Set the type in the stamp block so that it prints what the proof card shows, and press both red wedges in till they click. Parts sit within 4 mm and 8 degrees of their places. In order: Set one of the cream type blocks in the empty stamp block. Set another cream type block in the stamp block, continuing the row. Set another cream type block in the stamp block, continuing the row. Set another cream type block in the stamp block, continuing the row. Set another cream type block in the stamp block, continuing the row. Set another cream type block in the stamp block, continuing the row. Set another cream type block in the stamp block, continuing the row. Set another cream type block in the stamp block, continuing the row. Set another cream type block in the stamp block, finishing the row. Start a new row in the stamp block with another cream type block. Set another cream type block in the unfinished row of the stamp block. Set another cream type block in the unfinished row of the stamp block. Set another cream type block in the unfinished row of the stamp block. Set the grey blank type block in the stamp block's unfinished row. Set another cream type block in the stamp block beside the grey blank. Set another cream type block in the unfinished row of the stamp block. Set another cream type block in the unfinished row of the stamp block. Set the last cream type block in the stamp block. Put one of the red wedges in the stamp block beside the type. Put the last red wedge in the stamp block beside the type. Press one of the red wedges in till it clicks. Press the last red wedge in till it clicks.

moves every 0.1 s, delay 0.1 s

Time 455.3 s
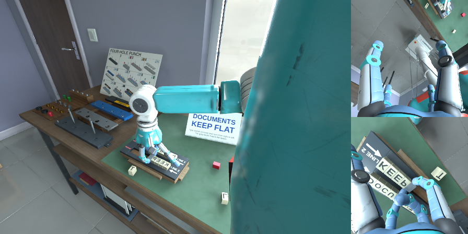C532 R479602349498600499415499552073t500396600i517500625m500483579r484500624e549535332 L451497275501600499550500587126t500573623i573500623m500427623r427500623e416451212 E440532

Ri503500500r497500500
hold
hold
Rr497500500
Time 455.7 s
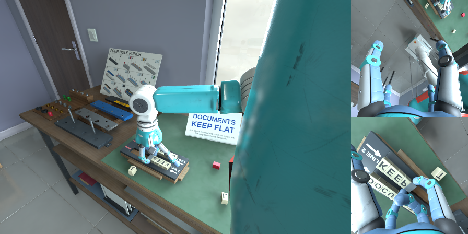C532 R479602349498600499415499552073t500396600i519500625m500483579r482500624e549535332 L451497275501600499550500587126t500573623i573500623m500427623r427500623e416451212 E440532

hold
Ri502500500r497500500
Ri503500500
hold
Ri501500499r498500499
Rr497500500
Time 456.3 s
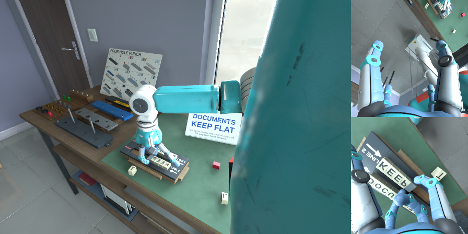C532 R479602349498600499415499552073t500396600i522500625m500483579r479500624e549535332 L451497275501600499550500587126t500573623i573500623m500427623r427500623e416451212 E440532

Rr497500500
Ri499500499r497500500
R501498500
R504491499500498500500
R510484497500496500500
R523482492500490501500r501500500
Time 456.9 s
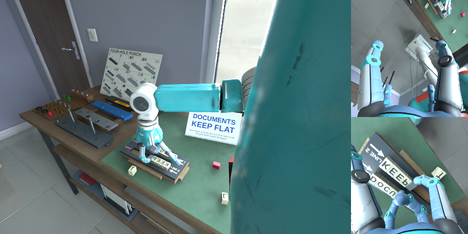C532 R480599349499600500414499551073t500396600i521500623m500483579r477500623e550535332 L451497275501600499550500587126t500573623i573500623m500427623r427500623e416451212 E440532

R538485488500484501500i501500500
R553490484500478500500
R561494481500474500500r501500500
R565498479500472500500
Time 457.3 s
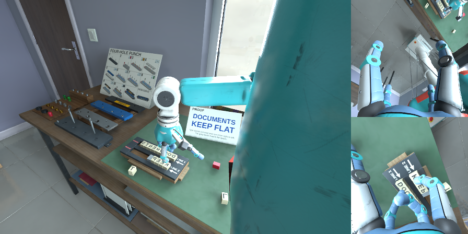C532 R498594344498600500404498527073t500396600i521500623m500483579r478500623e567530334 L451497275501600499550500587126t500573623i573500623m500427623r427500623e416451212 E440532

R567499479500471500500
R567501479500471500500
R567502480500471500500
R567503480500471499500
